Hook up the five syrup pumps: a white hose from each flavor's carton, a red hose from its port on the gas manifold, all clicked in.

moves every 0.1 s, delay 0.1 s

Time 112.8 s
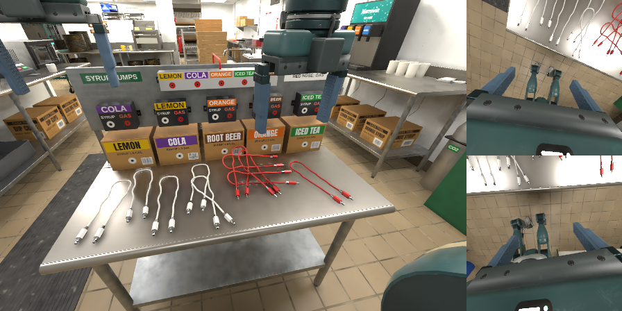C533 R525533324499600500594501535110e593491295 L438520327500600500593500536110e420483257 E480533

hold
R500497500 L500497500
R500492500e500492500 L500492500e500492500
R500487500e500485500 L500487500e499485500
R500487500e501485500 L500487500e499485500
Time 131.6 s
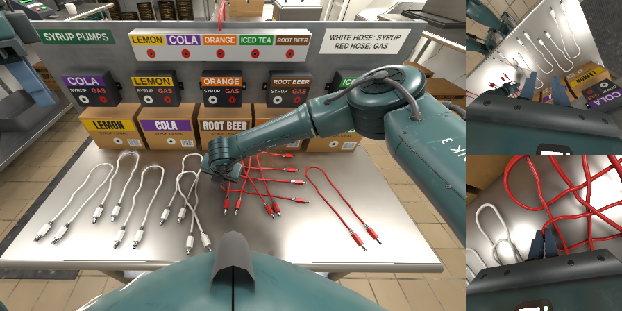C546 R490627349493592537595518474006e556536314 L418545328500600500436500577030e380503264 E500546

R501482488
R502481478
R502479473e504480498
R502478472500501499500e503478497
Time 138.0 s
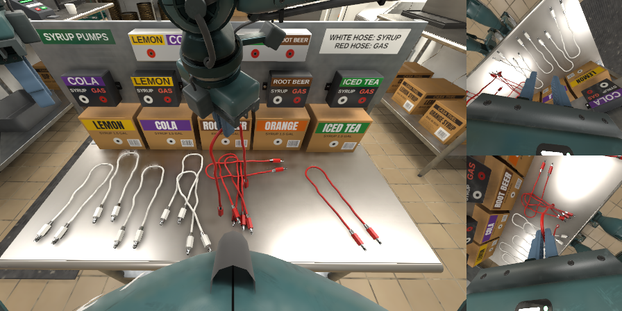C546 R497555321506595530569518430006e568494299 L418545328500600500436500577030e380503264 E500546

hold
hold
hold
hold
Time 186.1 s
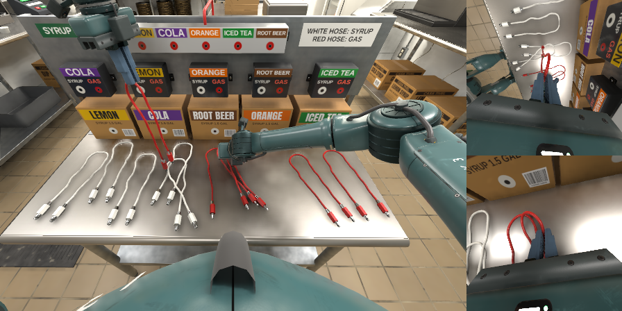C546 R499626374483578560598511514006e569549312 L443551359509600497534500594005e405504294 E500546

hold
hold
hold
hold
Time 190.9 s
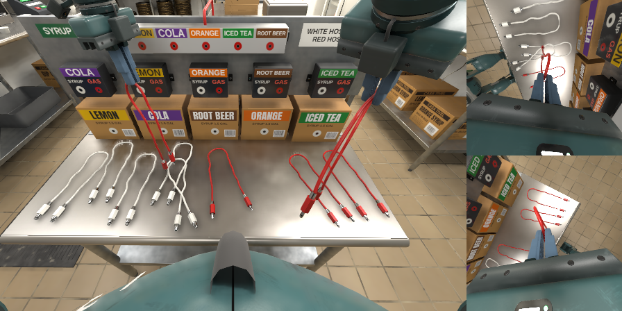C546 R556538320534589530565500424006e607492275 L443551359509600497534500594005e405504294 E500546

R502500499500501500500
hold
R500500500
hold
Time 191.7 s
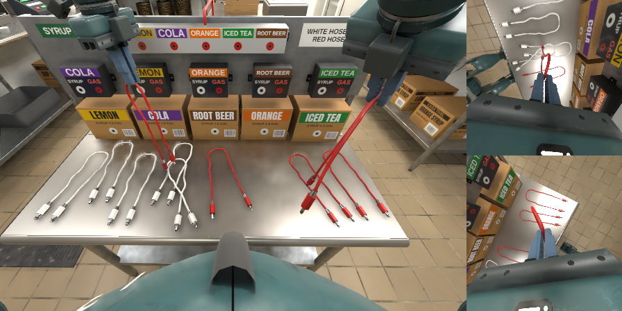C546 R557538319534589529564500423006e607492274 L443551359509600497534500594005e405504294 E500546

hold
hold
hold
hold
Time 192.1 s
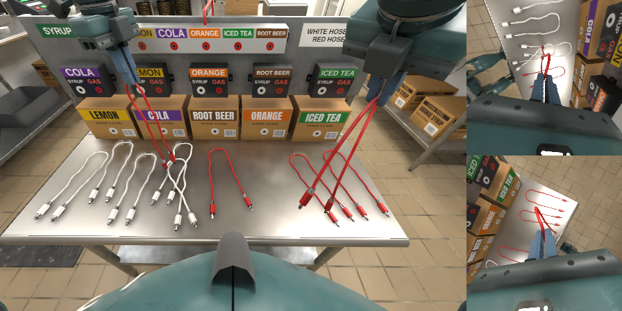C546 R557538319534589529564500423006e607492274 L443551359509600497534500594005e405504294 E500546

hold
hold
hold
hold
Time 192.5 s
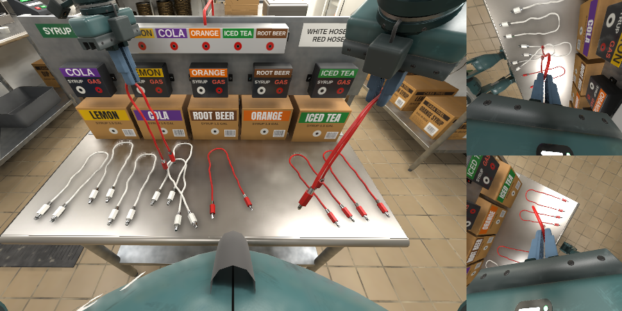C546 R557538319534589529564500423006e607492275 L443551359509600497534500594005e405504294 E500546

hold
hold
hold
hold
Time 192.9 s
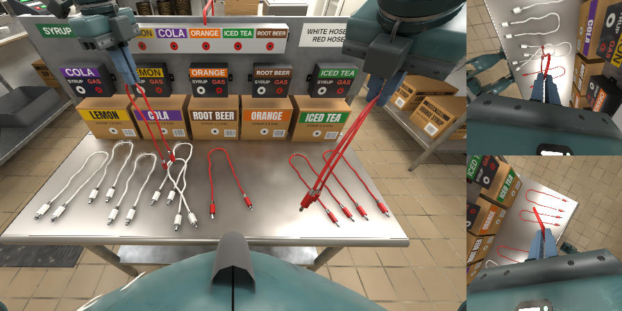C546 R557538319534589529564500423006e607492275 L443551359509600497534500594005e405504294 E500546

hold
hold
hold
hold
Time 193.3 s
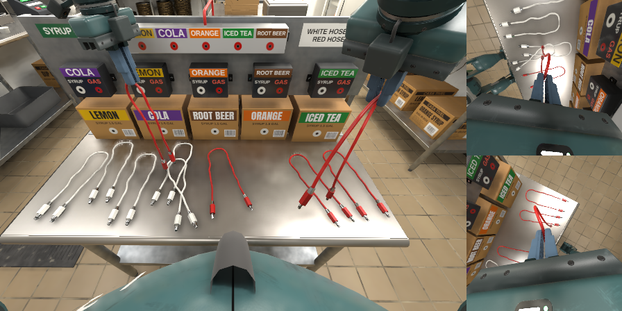C546 R557538319534589529564500423006e607492274 L443551359509600497534500594005e405504294 E500546

hold
hold
hold
hold
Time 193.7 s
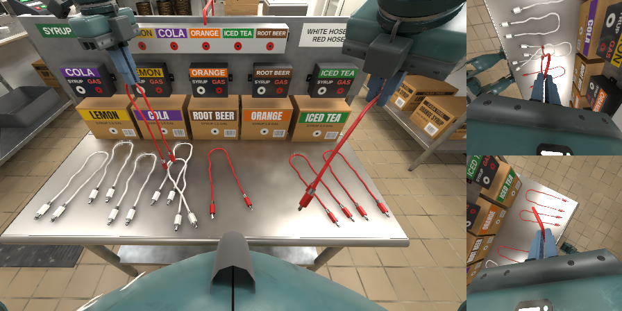C546 R557538319534589529564500423006e607492274 L443551359509600497534500594005e405504294 E500546

hold
hold
hold
hold
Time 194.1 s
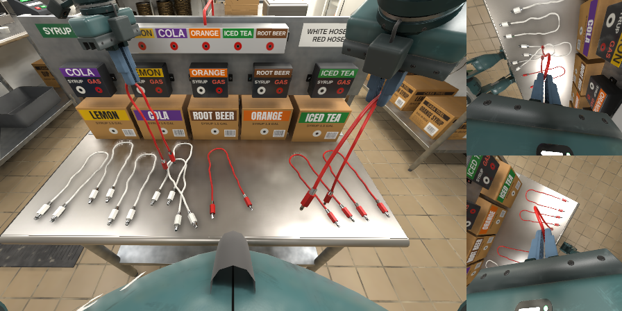C546 R557538319534589529564500423006e607492274 L443551359509600497534500594005e405504294 E500546

hold
hold
hold
hold
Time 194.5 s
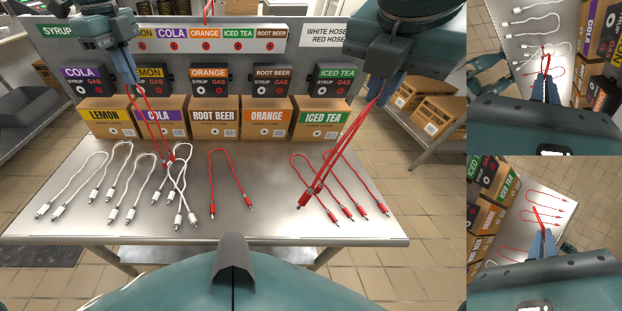C546 R557538319534589529564500423006e607492274 L443551359509600497534500594005e405504294 E500546

hold
hold
hold
hold
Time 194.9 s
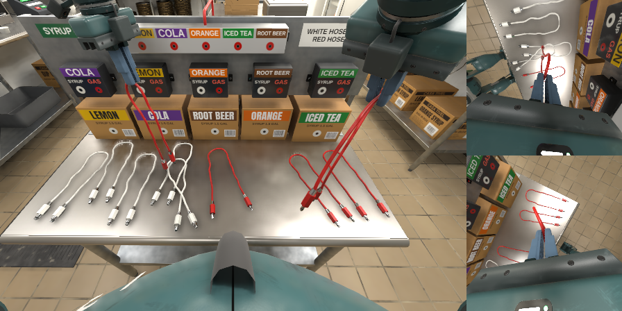C546 R557538319534589529564500423006e607492274 L443551359509600497534500594005e405504294 E500546

hold
hold
hold
hold
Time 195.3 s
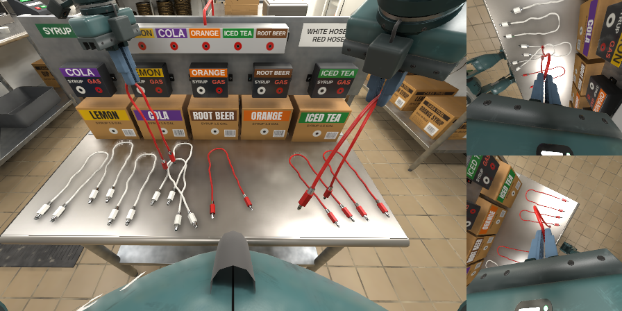C546 R557538319534589529564500423006e607492274 L443551359509600497534500594005e405504294 E500546

hold
hold
hold
hold
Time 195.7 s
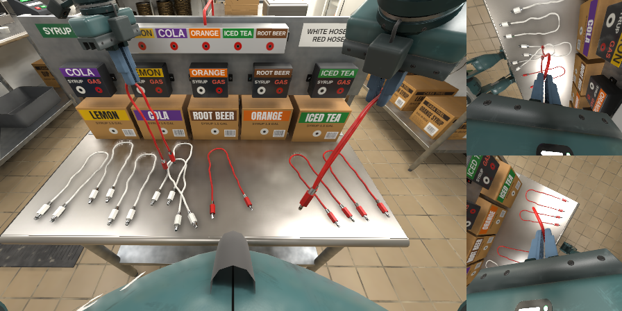C546 R557538319534589529564500423006e607492274 L443551359509600497534500594005e405504294 E500546

hold
hold
hold
hold
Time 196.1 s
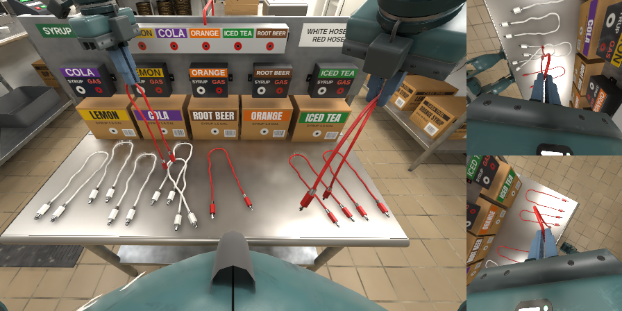C546 R557538319534589529564500423006e607492274 L443551359509600497534500594005e405504294 E500546

hold
hold
hold
hold
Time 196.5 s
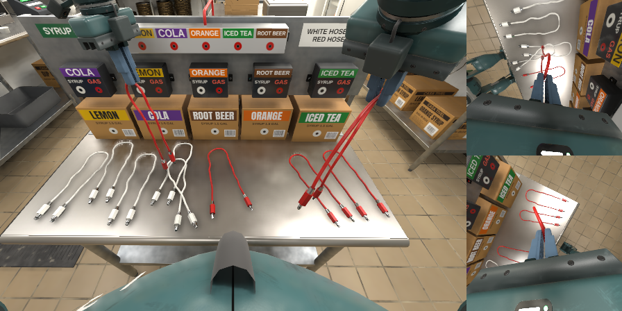C546 R557538319534589529564500423006e607492274 L443551359509600497534500594005e405504294 E500546

hold
hold
hold
hold
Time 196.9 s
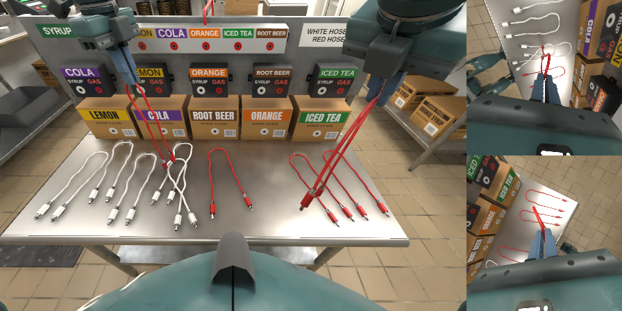C546 R557538319534589529564500423006e607492274 L443551359509600497534500594005e405504294 E500546

hold
hold
hold
hold
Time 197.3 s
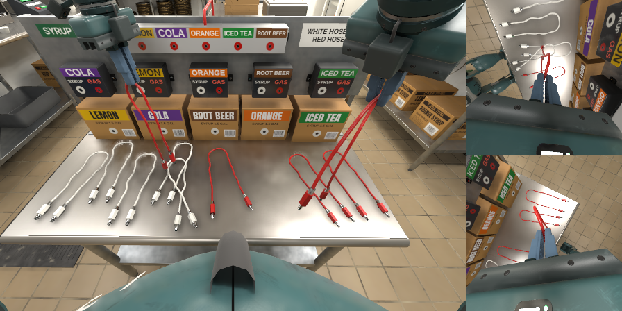C546 R557538319534589529564500423006e607492274 L443551359509600497534500594005e405504294 E500546

hold
hold
hold
hold
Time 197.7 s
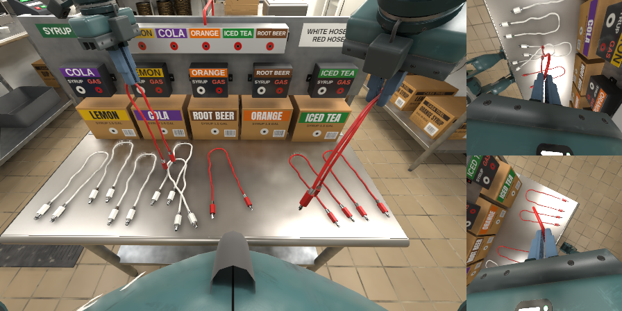C546 R557538319534589529564500423006e607492274 L443551359509600497534500594005e405504294 E500546

hold
hold
hold
hold
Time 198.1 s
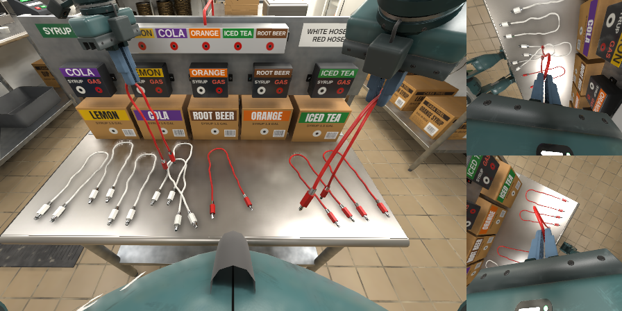C546 R557538319534589529564500423006e607492274 L443551359509600497534500594005e405504294 E500546

hold
hold
hold
hold
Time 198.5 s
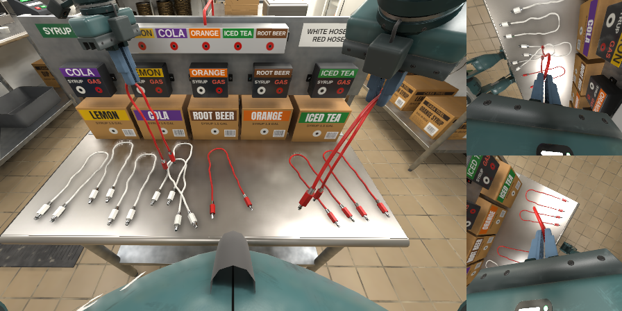C546 R557538319534589529564500423006e607492274 L443551359509600497534500594005e405504294 E500546

hold
R500503498
R501507496
R501513492
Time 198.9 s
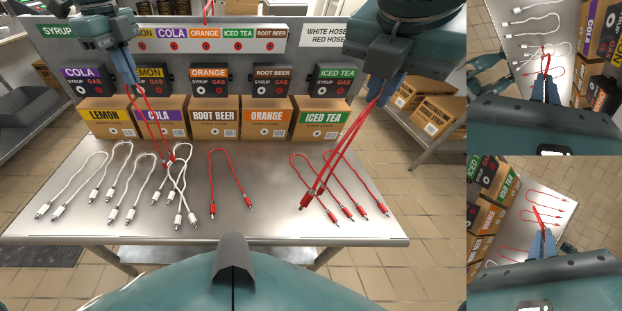C546 R557539319534589529564500423006e607492274 L443551359509600497534500594005e405504294 E500546

R501519489
R501521488500500499500
R500522489500499499500
R498523495500495500500e503505502
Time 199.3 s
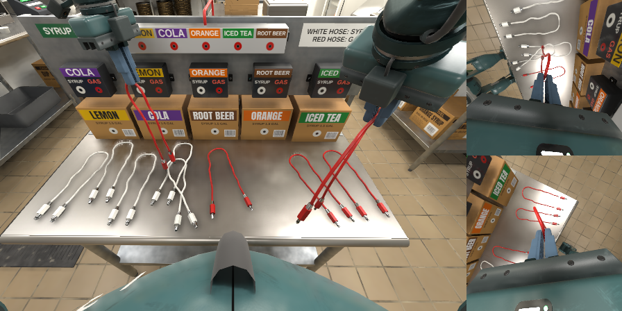C546 R557548314535589529564500423006e609495275 L443551359509600497534500594005e405504294 E500546

R497523502500491500500
R494523511500487500500
R492523519500483499500
R491523523501482499500
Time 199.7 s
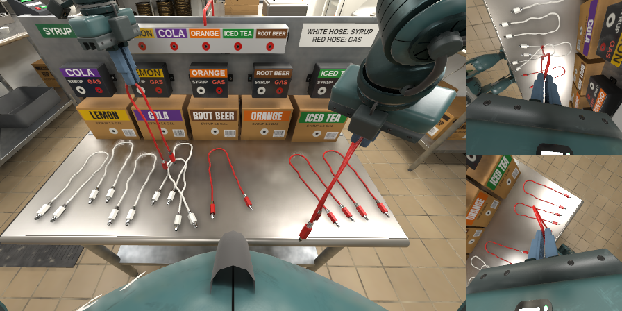C546 R555558317531589535575500434006e610500278 L443551359509600497534500594005e405504294 E500546

R490524524501482500500
R489525525501483500500
R488526526501484500500e496511513
R487527527501484500500
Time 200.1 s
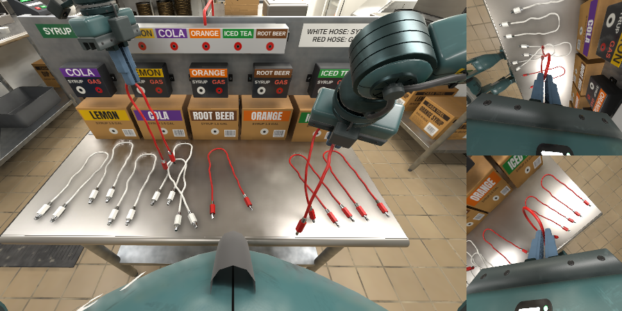C546 R551569327521588543590500456006e609505284 L443551359509600497534500594005e405504294 E500546

R487526528501484500500
R487527528501484500500
R488527527501486500500
R488528527501487500500
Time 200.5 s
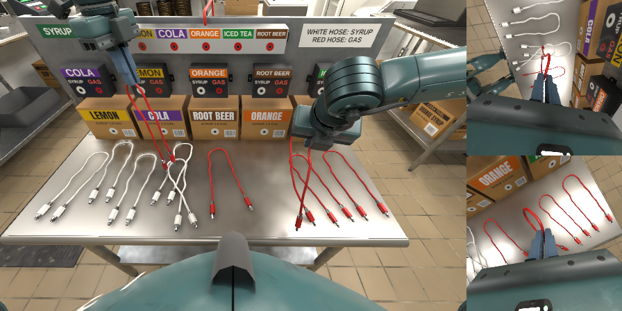C546 R545581340511587548598500478006e607512290 L443551359509600497534500594005e405504294 E500546

R489528527501488500500
R490529527501490500500
R491529526502491500500e489514513
R491528525502493501500
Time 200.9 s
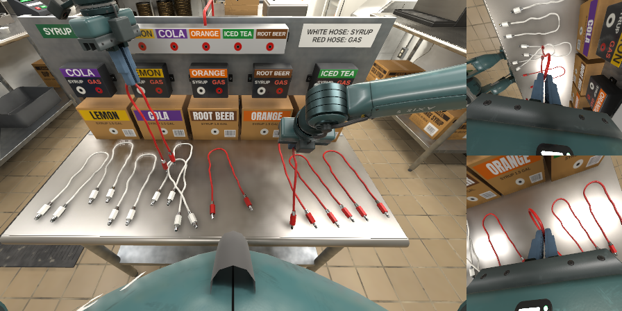C546 R541593351503586550600499495006e602519297 L443551359509600497534500594005e405504294 E500546

R492529525501494501500
R493530524501495500500
R493529522501496500500
R494528519502496501500
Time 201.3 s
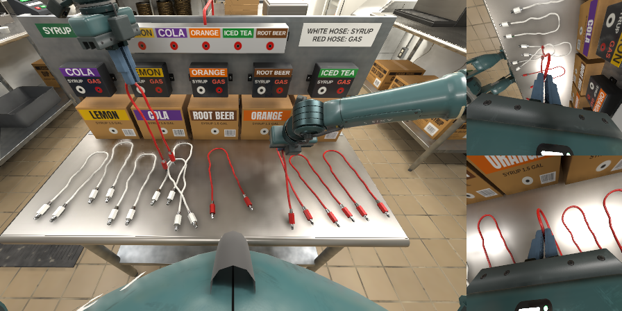C546 R538605361499585552600499503006e598525301 L443551359509600497534500594005e405504294 E500546

R495528516502497501500
R496526512502498500500
R497524510
R497523508502499500500 L500500500
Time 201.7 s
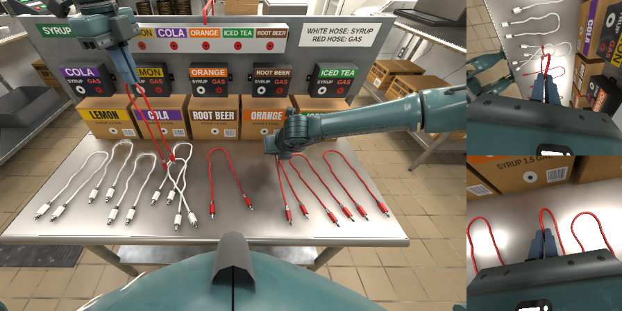C546 R535618369496584554600500508006e592535306 L443551359509600497534500594005e405504294 E500546

R498521506
R498516504501500501500
R499510502
R500505501501500500500
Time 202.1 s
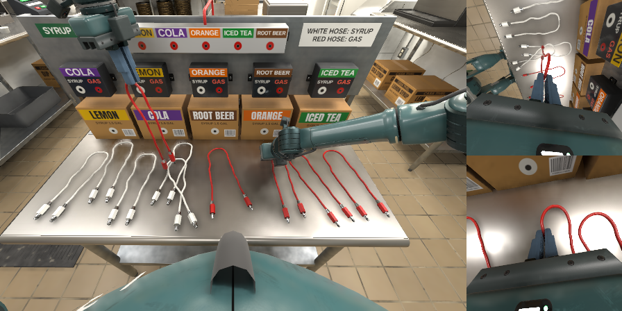C546 R535626371495583555600500508006e590540307 L443551359509600497534500594005e405504294 E500546

hold
hold
hold
hold
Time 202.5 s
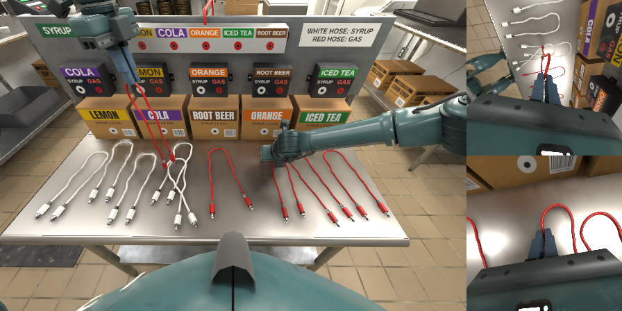C546 R535627371495583556600500509006e590540307 L443551359509600497534500594005e405504294 E500546

hold
R500499499
hold
R500499500
hold
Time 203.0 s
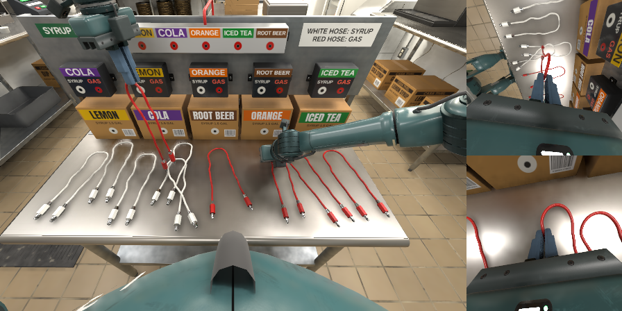C546 R535627371495583556600500509006e590540307 L443551359509600497534500594005e405504294 E500546

hold
R500500500500500500525
hold
hold
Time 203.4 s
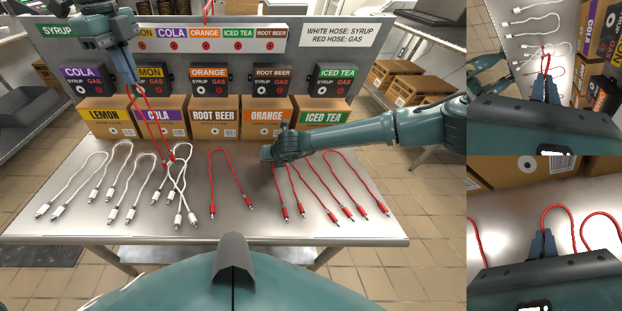C546 R535627371495583556600500509012e590540307 L443551359509600497534500594005e405504294 E500546

hold
hold
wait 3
R500499500
R500493500
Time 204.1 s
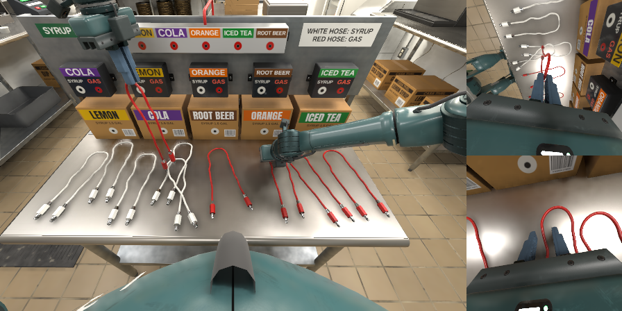C546 R535627371495583556600500509031e590540307 L443551359509600497534500594005e405504294 E500546

R500485500e501487499
R500472499
R498463497499499500500
R494466493498498500500
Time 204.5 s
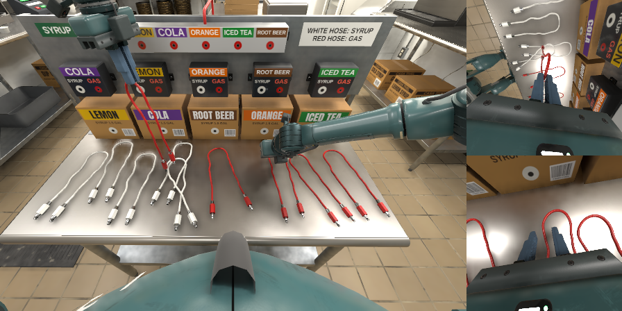C546 R534617371495583556600500509031e592532306 L443551359509600497534500594005e405504294 E500546

R490475488497497500500
R491486488497497499500
R492494490498498499500
R488499486497497500500
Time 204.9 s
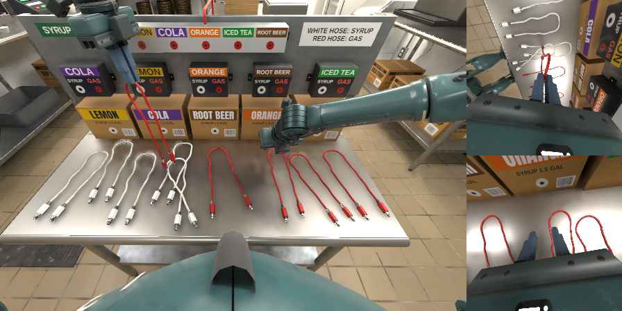C546 R531608366494585553599500513031e592527305 L443551359509600497534500594005e405504294 E500546

R484499480496495500500
R485498482496495499500
R488499486497496499500
R489500486497496500500
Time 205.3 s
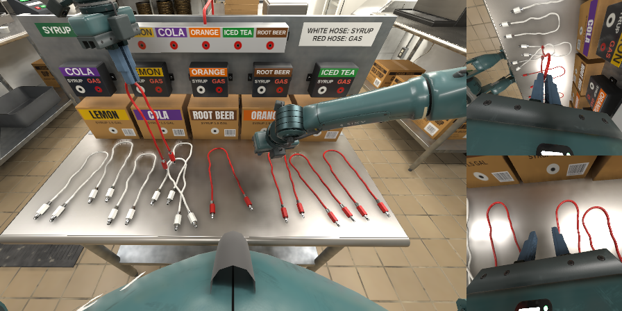C546 R525607359491587548598500519031e591525306 L443551359509600497534500594005e405504294 E500546

R488501484497496500500
R486501482496495499500
R485502481496495499500
R488502485497496499500
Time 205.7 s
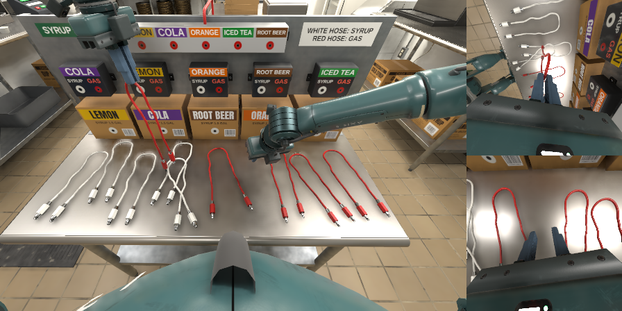C546 R520608353489589543597500525031e589525306 L443551359509600497534500594005e405504294 E500546

R491502487498497499500
R488503484497496499500e492496503
R484505479496495499500
R487505482496496499500
